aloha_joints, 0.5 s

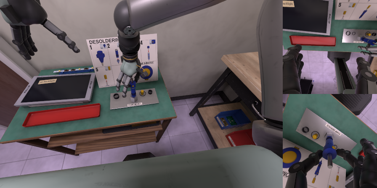R joints 128 7 -121 100 -57 33 51, 499 -5 168, -1 1 -100, -65 76 2, 28, tips 0 -24 145, 23 78 145, 0 21 146, -23 78 145. L joints 156 28 -137 96 -81 53 -132, 498 257 371, 0 0 -100, 0 -100 0, 126, tips 0 76 145, 23 -74 147, 0 -74 147, -23 -74 147. Torso joints 643. Camera 127 -7 580, 58 -7 -81, -11 -99 0
[2.716, 0.497, -2.395, 1.682, -1.409, 0.917, -2.305, 1.00, 0.000, 0.076, 0.145, 0.023, -0.074, 0.147, 0.000, -0.074, 0.147, -0.023, -0.074, 0.147, 2.226, 0.125, -2.117, 1.745, -0.996, 0.569, 0.896, 0.22, 0.000, -0.024, 0.145, 0.023, 0.078, 0.145, 0.000, 0.021, 0.146, -0.023, 0.078, 0.145, 0.643]

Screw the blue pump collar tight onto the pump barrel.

[2.715, 0.497, -2.395, 1.682, -1.409, 0.917, -2.305, 1.00, 0.000, 0.076, 0.145, 0.023, -0.074, 0.147, 0.000, -0.074, 0.147, -0.023, -0.074, 0.147, 2.215, 0.124, -2.121, 1.746, -0.993, 0.557, 0.898, 0.10, 0.000, -0.017, 0.143, 0.023, 0.079, 0.144, 0.000, 0.009, 0.142, -0.023, 0.078, 0.145, 0.643]
